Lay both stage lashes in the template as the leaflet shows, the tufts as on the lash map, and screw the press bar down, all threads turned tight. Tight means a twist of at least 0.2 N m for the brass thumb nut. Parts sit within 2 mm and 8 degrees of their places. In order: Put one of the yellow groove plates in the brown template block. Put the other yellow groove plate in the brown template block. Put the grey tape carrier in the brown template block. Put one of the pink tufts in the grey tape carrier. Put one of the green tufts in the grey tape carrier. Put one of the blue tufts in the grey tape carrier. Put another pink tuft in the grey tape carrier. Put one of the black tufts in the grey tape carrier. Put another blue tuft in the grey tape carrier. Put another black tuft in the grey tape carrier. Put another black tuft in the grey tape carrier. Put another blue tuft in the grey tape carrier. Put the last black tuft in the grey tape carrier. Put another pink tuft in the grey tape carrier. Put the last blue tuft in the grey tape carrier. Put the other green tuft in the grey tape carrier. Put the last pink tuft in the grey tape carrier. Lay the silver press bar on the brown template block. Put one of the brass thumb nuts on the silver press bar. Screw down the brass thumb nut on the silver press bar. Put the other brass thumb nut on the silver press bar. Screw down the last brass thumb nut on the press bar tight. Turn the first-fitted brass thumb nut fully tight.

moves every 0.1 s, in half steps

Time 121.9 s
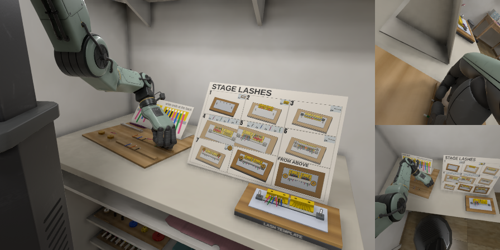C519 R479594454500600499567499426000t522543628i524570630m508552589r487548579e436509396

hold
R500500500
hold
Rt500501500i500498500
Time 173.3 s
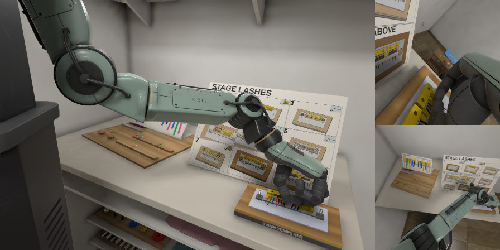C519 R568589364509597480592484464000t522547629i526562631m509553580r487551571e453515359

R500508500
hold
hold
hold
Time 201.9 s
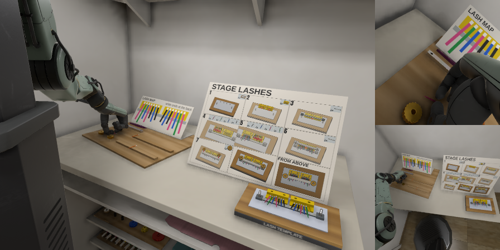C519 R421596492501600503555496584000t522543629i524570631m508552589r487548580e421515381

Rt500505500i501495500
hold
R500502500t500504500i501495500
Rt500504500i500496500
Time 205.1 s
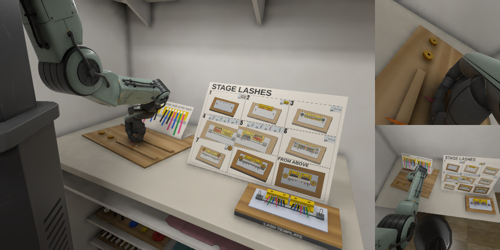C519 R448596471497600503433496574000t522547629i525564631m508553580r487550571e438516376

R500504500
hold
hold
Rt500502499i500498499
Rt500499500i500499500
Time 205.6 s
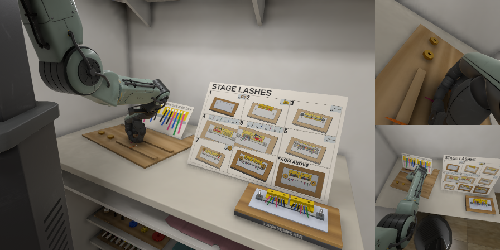C519 R448596471497600502433496574000t522547629i525564631m508553580r487550571e438516377

Ri500501500
Rt500499500i500502500m500500501
Rt500498500i500503500r500500501
Rt500497500i499504500m500500502r500499502
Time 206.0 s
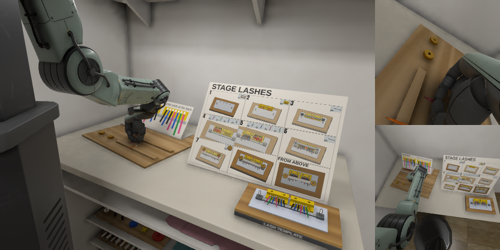C519 R448596471497600502433496574000t522546629i525565631m508553581r487550571e438516377

Rt500496500i499505500
Rt500496500
Ri500502500
hold
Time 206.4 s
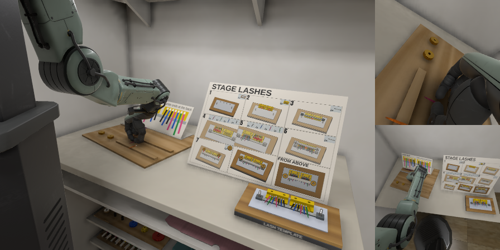C519 R448596471497600502433496574001t522542629i524570631m508553582r487550573e438516377

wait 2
Rt500501500
hold
R500492500500502500500
R500478500500506500500
R500476500500520500500m500499503r500500503
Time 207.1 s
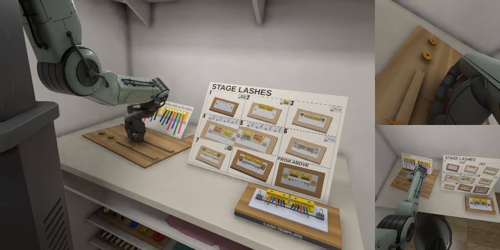C519 R448594471497600502435496576000t522542629i525570631m508553582r487550573e437516375

R500484500500538500500m500499505r500499505
R498492499500550500500m500500505r500499505
R498494499501554498500m500500504r500499504
R498496499501552498500
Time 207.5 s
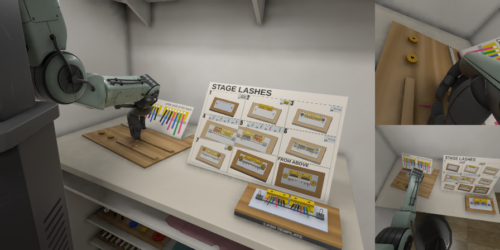C519 R448592471498600503465497594000t522542629i525570631m508552588r487548578e432518365

R498496499500550500500
R500496500500548500500
R500498500501546498500
R498498499501544498500m499500501
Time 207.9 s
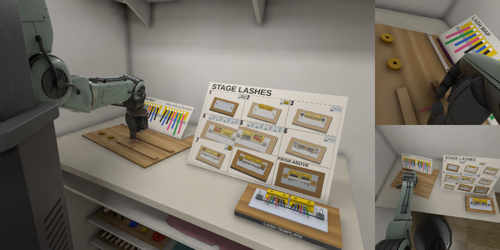C519 R448591471499600503502497600000t522542629i525570631m508552589r487548579e428519358

R498496499501542498500
R498496499501542498500
R498498499500542500500
R498498499500542500500
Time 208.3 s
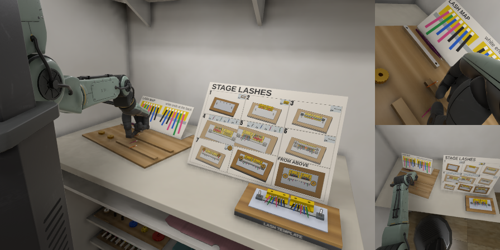C519 R447590471500600503534497594000t522542629i525570631m507552590r487548579e427520355

R499498502501542498500
R499496502500544500500
R498496499500548500500
R498498499498552499500
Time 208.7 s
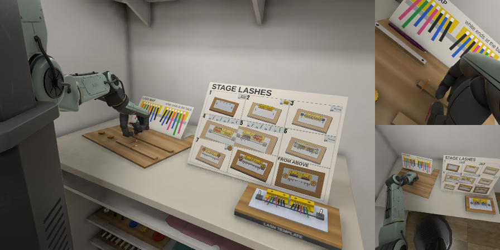C519 R447589471502600503564496577000t522542629i525570631m507552590r487548579e426519358

R498498499498554499500
R498496499500554500500
R499498497500554500500
R498498499498554499500
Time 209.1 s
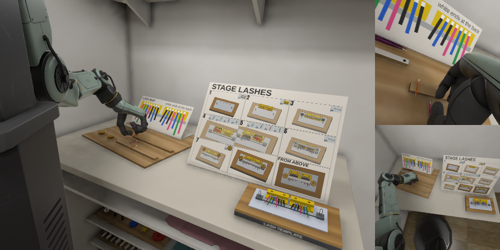C519 R447589470503600503590496544000t522542629i525570631m507552590r487548579e425518366

R498498499497554501500
R496498498497554501500
R497500496497554501500
R497500496497554501500
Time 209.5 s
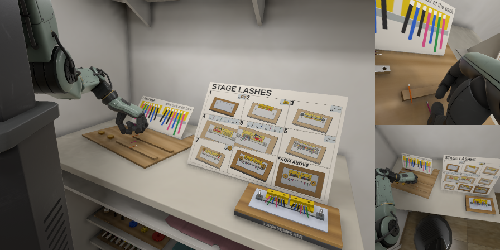C519 R447588470504600502600496503000t522542629i525570631m507552590r487548579e423516379

R497500496497554501500
R497500496497552501500
R497502496498554504500
R496502495498554504500
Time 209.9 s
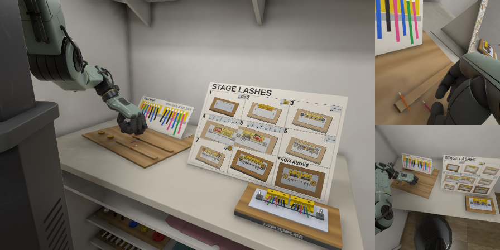C519 R446588469504600500593496462000t522542629i525570631m507552590r487548579e422510393

R496502495497554501500
R497508496497542501500
R497516496499522502500
R497514496499510502500
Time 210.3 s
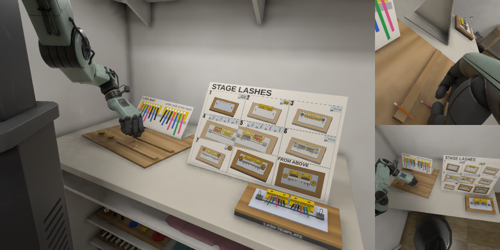C519 R446590468504600499577496436000t522542629i525570631m507552590r487548579e422505404

R499506497
hold
hold
R501502503
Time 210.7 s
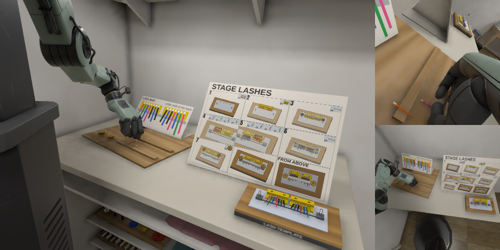C519 R445591468503600498576497435000t522542629i525570631m507552590r487548579e422504405

R506512510
R512524515
R508524511
R503518504
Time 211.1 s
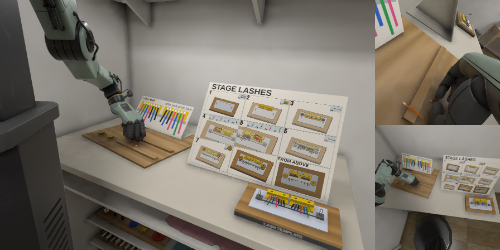C519 R447595470503600498576496435000t522542629i525570631m507552590r487548579e423500411

hold
hold
Rt500502500i500498500
R500502500t500505500i500495500
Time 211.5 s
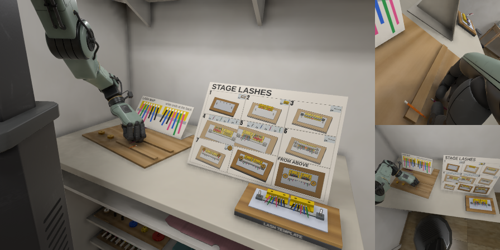C519 R447596470503600498576497435000t522543629i525570631m507552590r487548579e423500412

hold
Rt500504500i500495500
Rt500504500i500495500
Rt500499500i500499500
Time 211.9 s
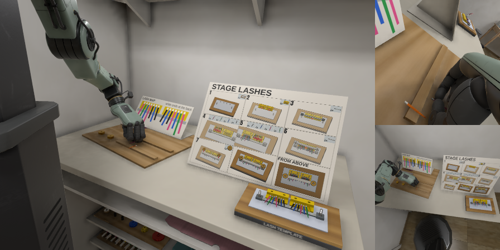C519 R447596470503600498576497435000t522548629i525565631m507552590r487548579e423500412

Rt501502498i501497498m500500498r500501498
Rt501503498m501500496r500500496
hold
Rt500503499i500497499m500500496r500500497
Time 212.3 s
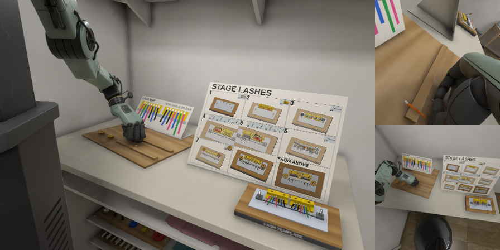C519 R447597470503600498576497435000t522548628i525565630m508552586r487548576e423500412

Rm500500496r500500497
Rm500500496r500501497
Rm500500497
R500498500
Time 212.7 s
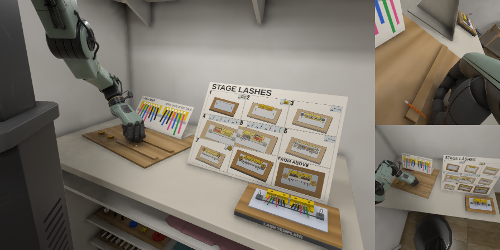C519 R447596470503600498576497435000t522548629i525565630m508552581r487549573e423500412

R500484500m500501499r500501499
R505466496500498500500
R523464481
R541468465498498499500
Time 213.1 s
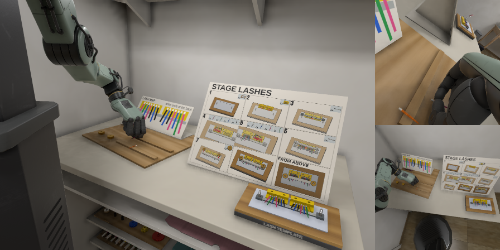C519 R449591468503600498577497436000t522548629i525565630m508553580r487550572e424504405

R558474449497498501500
R577482434496496500500
R591488423496494498500
R595488420496494498500
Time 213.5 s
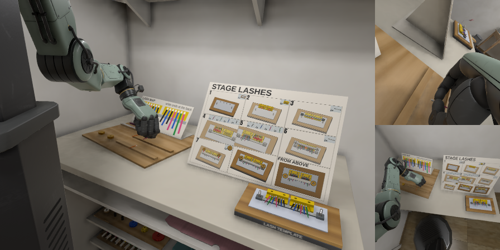C519 R465586455502600496579496439000t522548629i525565630m508553580r487550572e429513388

R593488419496494498500
R593488419496492498500
R594488418496492495500
R594488418496492495500
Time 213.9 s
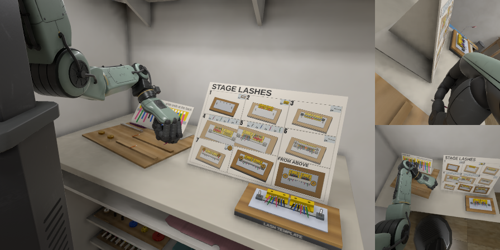C519 R486583437503600494582494443000t522548629i525565630m508553580r487550572e432517372

R593492419495492497500
R595494420495492497500
R595496420496492495500
R594498418494492495500
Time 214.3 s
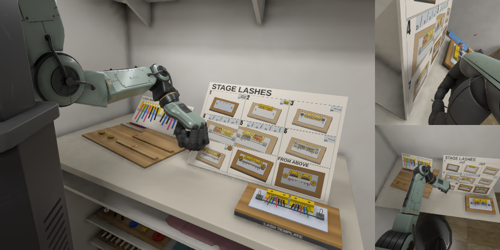C519 R507582419503600491586493449000t522548629i525565631m508553580r487550572e433519363

R593500419494492495500
R593500419496492495500
R593500419496492495500
R594500418496492495500
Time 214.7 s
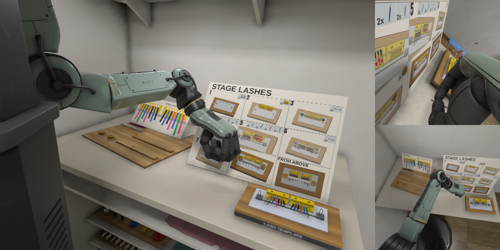C519 R528582401505599488589490455000t522548629i525565631m508553580r487550572e434519359

R596498419496492495500
R595498420496492495500
R593500419496492495500
R593500419496494495500
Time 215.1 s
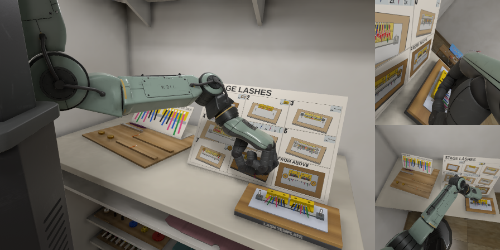C519 R549582383507599486591488461000t522548629i525565631m508553580r487550572e440518359

R588498424496496495500
R581498429496496494500
R569500439497496496500
R558502449
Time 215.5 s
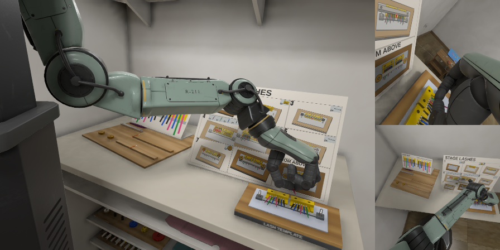C519 R566582368508598484592486464000t522548629i525565631m508553580r487550572e451516359

R542506461497498496500
R525514477
R512514490
R504506497
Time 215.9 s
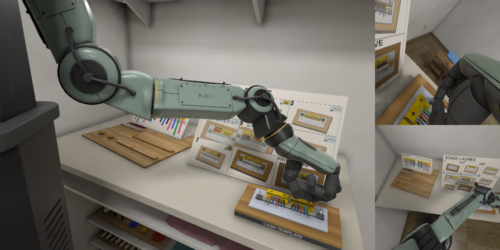C519 R573584362510598483593485465000t522548629i525565631m508553580r487550572e456515359

hold
hold
hold
R500508500505502496500
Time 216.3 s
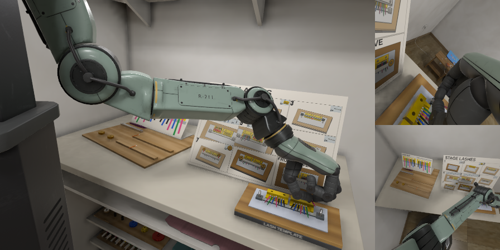C519 R573585362510598483592484465000t522548629i525565631m508553580r487550572e456515359

R497516501508502493500
R497518501508502493500
R498516499505502494500
R498514499
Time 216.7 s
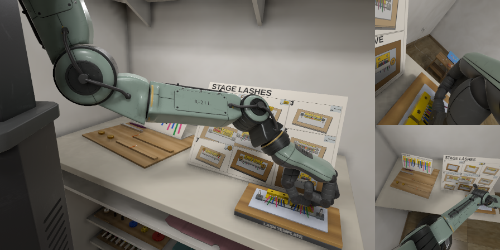C519 R573588363515598488591482463000t522548629i525565631m508553580r487550572e454515358

R500510500
hold
R500502500
hold
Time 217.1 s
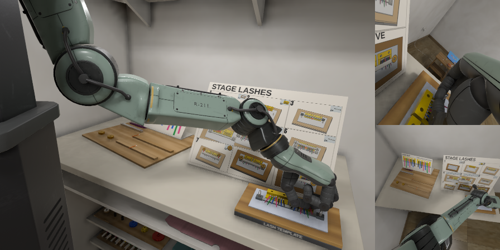C519 R573590362515598488591482463000t522548629i525565631m508553580r487550572e454515358

hold
Ri500498499
Rt500501500i500499500
Rt500499500i500501500
hold
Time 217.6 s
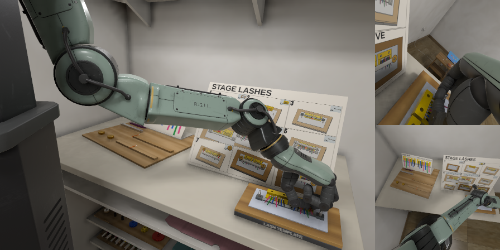C519 R573590363515598488591482463000t522548629i525565631m508553580r487550572e454515358

Rt500496500i499504500m500500503r500499503
Rt500496500i499504500r500499506
Rr500499506
Rm500500503r500499504
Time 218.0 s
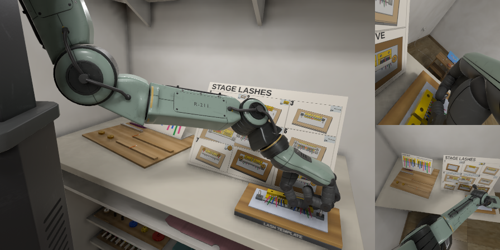C519 R573590363515598488591482463000t522544629i524569631m508553583r487549577e454515358

Ri500501500r500499502
Rm500500503r500500502
Rm500500503
hold
R500498500m500500502
R500484500502498501500m500500502
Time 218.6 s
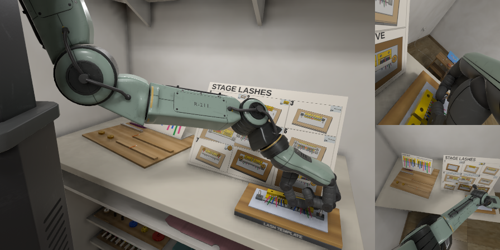C519 R573590363515598488591481463000t522543629i524570631m508553588r487549580e454515358

R498474499501494503500
R499476497503480504500
R499484497504466506500
R502488496504462506500
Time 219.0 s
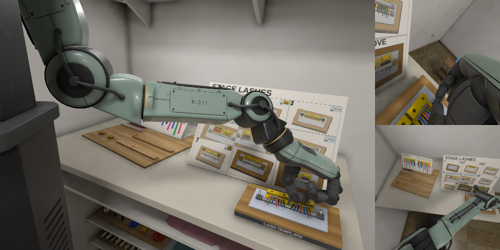C519 R573585362513599492596485477000t522543629i524570631m508553589r487549580e452516356

R502490496504462505500
R502490496504462506500
R502490496504462506500
R504492497504462506500
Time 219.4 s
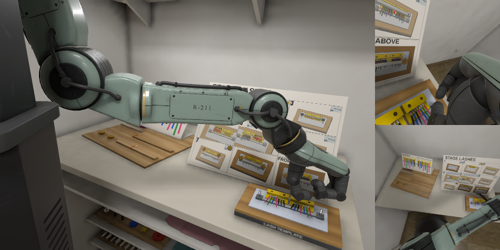C519 R573583362510599497599490505000t522543629i524570631m508553589r487549580e452516353

R505492496501460507500
R505490494501458507500
R505490494500456509500
R505492494500456509500
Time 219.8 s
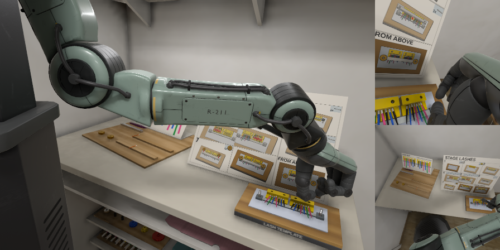C519 R574581361505600500593495537000t522543629i524570631m508553589r487549580e459514350

R506492492500458509500
R505492491500464509500
R504494493500480504500
hold
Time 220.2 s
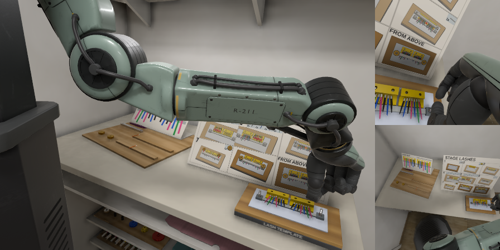C519 R575579360501600500581499559000t522543629i524570631m508553589r487549580e468510347

hold
R499500502
hold
hold
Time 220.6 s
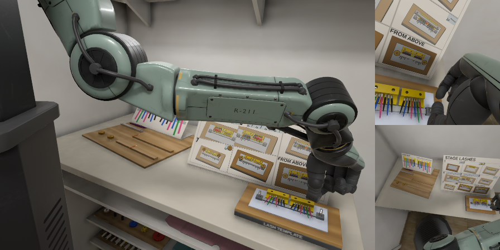C519 R575579360500600500581500559000t522543629i524570631m508553589r487549580e469510347

R500502500
hold
hold
R491504513500494500500t500499500
